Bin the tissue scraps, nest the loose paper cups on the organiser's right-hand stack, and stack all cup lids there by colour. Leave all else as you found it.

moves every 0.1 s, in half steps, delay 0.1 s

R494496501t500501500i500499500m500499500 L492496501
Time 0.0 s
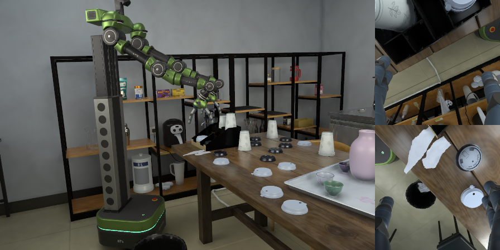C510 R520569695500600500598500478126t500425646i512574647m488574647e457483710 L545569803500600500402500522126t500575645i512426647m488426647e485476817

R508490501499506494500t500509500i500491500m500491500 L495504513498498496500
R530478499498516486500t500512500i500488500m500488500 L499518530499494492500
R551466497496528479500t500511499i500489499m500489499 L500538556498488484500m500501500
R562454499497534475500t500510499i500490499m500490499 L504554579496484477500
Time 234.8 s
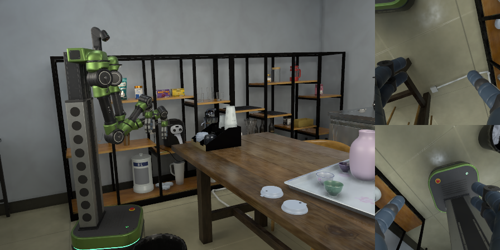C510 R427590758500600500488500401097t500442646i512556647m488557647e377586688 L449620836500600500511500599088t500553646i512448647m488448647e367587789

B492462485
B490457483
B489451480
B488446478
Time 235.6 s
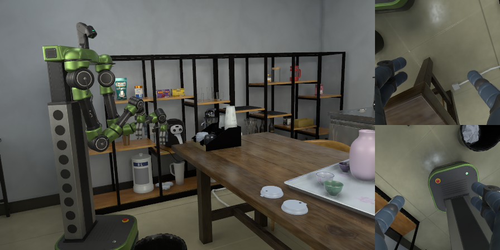C510 R421590708500600500477500403097t500442646i512556647m488557647e364586646 L451620782500600500523500597088t500553646i512448647m488448647e366587747

B484432472
B484432472
B485431472
B485432472
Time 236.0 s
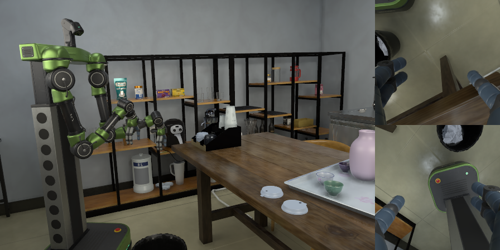C510 R413590671500600500469500405097t500442646i512556647m488557647e351586614 L450620743500600500531500595088t500553646i512448647m488448647e361587715

B485435473
B486438474
B487440475
B487444477
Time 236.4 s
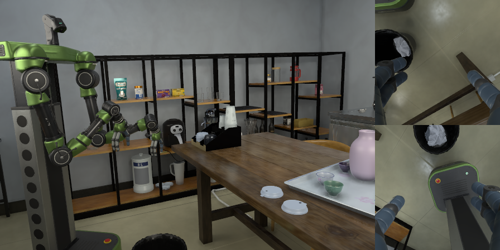C510 R402590636500600500461500408097t500442646i512556647m488557647e336586584 L445620704500600500539500592088t500553646i512448647m488448647e355587684

B488449479
B490455481
B492461484
B493467487
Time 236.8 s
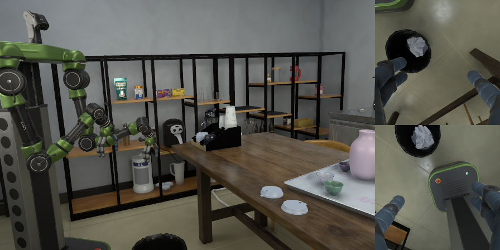C510 R390590607500600501454501411097t500442646i512556647m488557647e320586558 L438620671500600501545499589088t500553646i512448647m488448647e346587656

B495474489
B496481492
B497488495
B499495498
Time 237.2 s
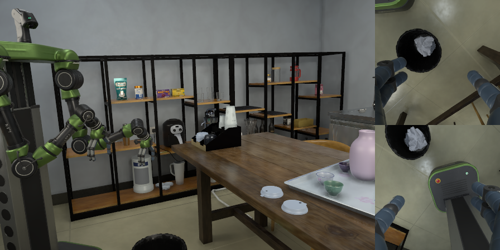C510 R385590594500600501452500412097t500442646i512556647m488557647e314586550 L435620658500600501548499588088t500553646i512448647m488448647e343587647

B504498499
B512496497
B520492495
B527488493
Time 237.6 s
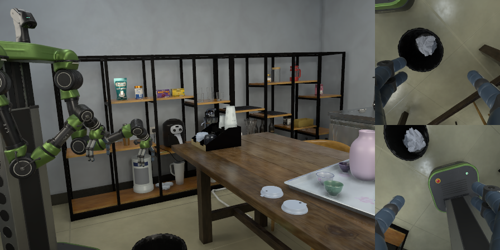C510 R386590593500600500451500413097t500442646i512556647m488557647e315586548 L436620656500600500549500587088t500553646i512448647m488448647e345587645

B535484491
B541481489
B546479488
B551478487
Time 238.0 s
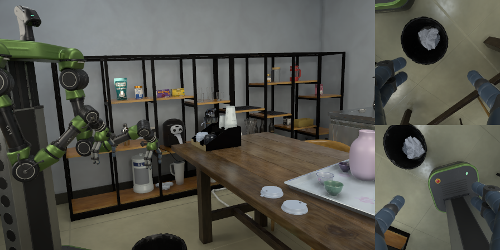C510 R398590579500600500449500414097t500442646i512556647m488557647e326586536 L449620641500600500551500586088t500553646i512448647m488448647e358587633

B556476485
B559474484
B560473484
B561472484
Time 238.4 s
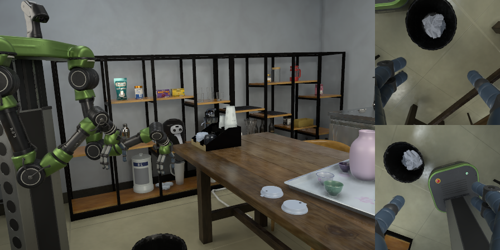C510 R416590557500600500445500416097t500442646i512556647m488557647e342586517 L471620616500600500555500584088t500553646i512448647m488448647e378587612

B561472483
B560473484
B557475485
B554476486
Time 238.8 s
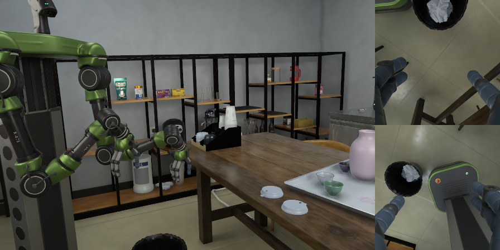C510 R435590530500600500441500419097t500442646i512556647m488557647e359586495 L492620587500600500559500581088t500553646i512448647m488448647e400587588

B550478486
B545480488
B539483490
B532486492
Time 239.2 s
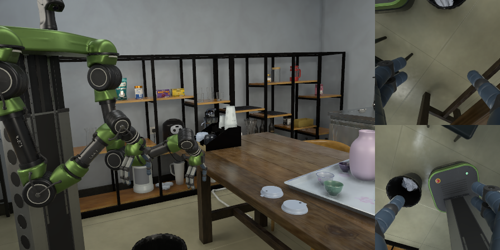C510 R450590508500600500438500422097t500442646i512556647m488557647e372586476 L510620562500600500562500578088t500553646i512448647m488448647e417587567

B524489493
B517492495
B509496498
hold
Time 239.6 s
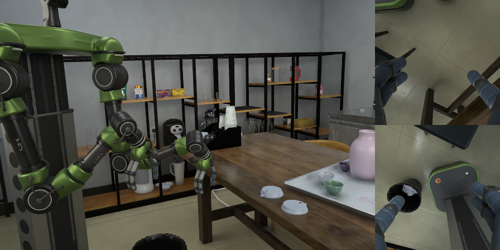C510 R457590496500600500436500423097t500442646i512556647m488557647e379586466 L518620549500600500564500577088t500553646i512448647m488448647e425587556

hold
L526492497500498500500t500505500i500495500m500495500
L557484490500496500500t500513500i500487500m500487500
L592474482500494500500t500517501i500484501m500484501
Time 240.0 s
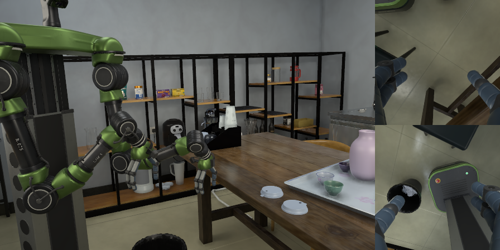C510 R457590496500600500436500423097t500442646i512556647m488557647e379586465 L519620549500600500564500577090t500554646i512447647m488447647e427587555

L613468480500492500500i500487500m500487500
L625462479500492500500t500509499i500491499m500490499
L631460478500492498500
L633460478500492498500t500503499
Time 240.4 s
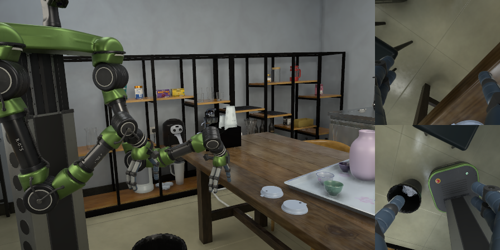C510 R458590496500600500436500423097t500442646i512556647m488557647e379586465 L537615545499600500560500580125t500572646i512429647m488430647e445583551

L633460476500490498500
L633460476500490498500i500499500
L633460476500490498500
L629462478500492498500
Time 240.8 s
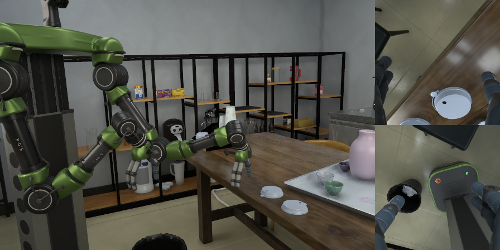C510 R457590496500600500436500423097t500442646i512556647m488557647e379586465 L560609542499600500556500583126t500575645i512427646m488427646e468572546

L621468479500492498500
L600488483498494498500
L574508486498496498500
L543514493
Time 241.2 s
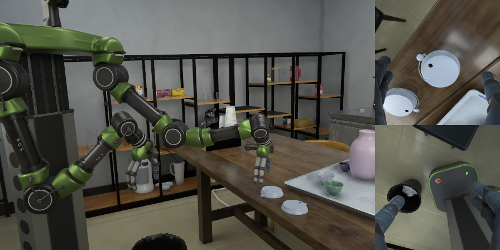C510 R458590496500600500436500423097t500442646i512556647m488557647e379586465 L581605538499600500552500585126t500575645i512426646m488427646e488554541

L519508496500498498500
hold
hold
L496498500
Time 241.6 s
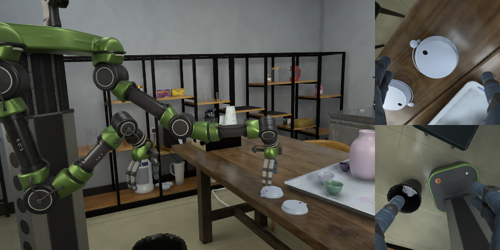C510 R457590496500600500436500423097t500442646i512556647m488557647e379586465 L587607537500600500551500586126t500575645i512426646m488427646e493547540

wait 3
L496496498
L494496497
hold
hold
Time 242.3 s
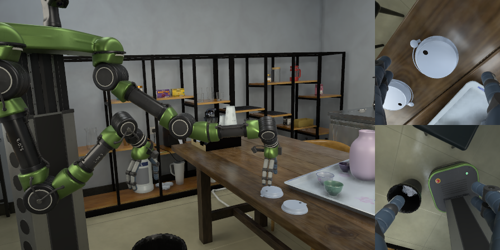C510 R457590496500600500436500423097t500442646i512556647m488557647e379586465 L587607537500600500551500586126t500575645i512426646m488427646e493548540

hold
L500528496t500495500i500505500m500505500
L503558494t500488500i500512500m500512500
L505572494t500488500i500512500m500512500
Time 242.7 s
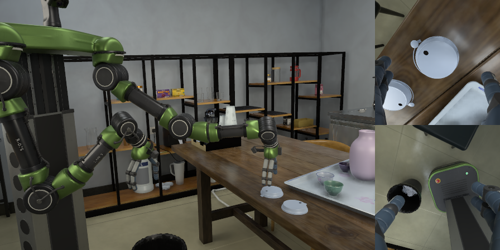C510 R457590496500600500436500423097t500442646i512556647m488557647e379586465 L587608537500600500551500586126t500573646i512428647m488428647e493547540

L502564496t500489500i500511500m500511500
L500542498t500489500i500511500m500511500
L496522498t500489500i500512500m500511500
Lt500489500i500511500m500511500
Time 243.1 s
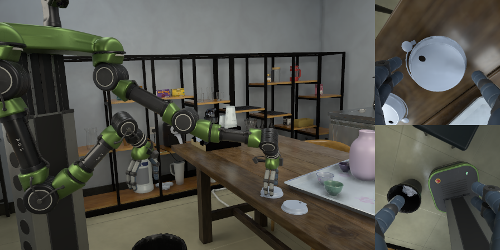C510 R458590496500600500436500423097t500442646i512556647m488557647e379586465 L588619536499600500551500586098t500558646i512443647m488443647e497541539

Lt500489500i500512500m500511500
Lt500489500i500512500m500512500
Lt500499500i500501500m500499500
Lt500496500i500503500m500501500
